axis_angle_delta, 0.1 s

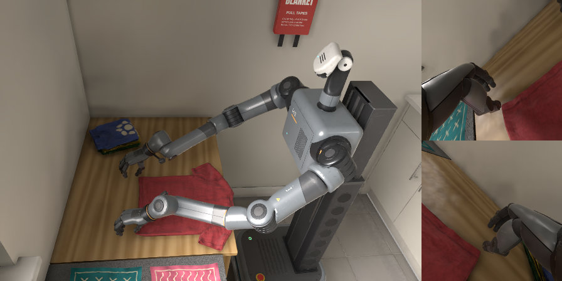R 778 -169 44, 21 0 -98, 97 16 21, 34, tips 17 22 123, 26 72 125, 6 72 124, -15 72 121. L 774 124 43, 21 0 -98, -97 16 -20, 34, tips 17 -21 123, 26 -72 125, 6 -72 125, -15 -72 121. Base. Camera 646 901 1156, -15 -75 -65, -99 14 8

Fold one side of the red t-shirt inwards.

right position: 0.0 0.0 1.2; rotation: 0.02 -1.00 -0.06 1.0; gripper: 3.4; thumb: 0.0 -0.1 0.0; index: 0.0 0.1 0.0; middle: 0.0 0.0 0.0; ring: 0.0 0.0 0.0
left position: 0.0 0.0 1.2; rotation: 0.00 -1.00 0.03 1.0; thumb: 0.0 0.1 0.1; index: 0.0 -0.1 0.0; middle: 0.0 0.0 0.0; ring: 0.0 0.0 0.0
base: 0.0 0.0 0.0
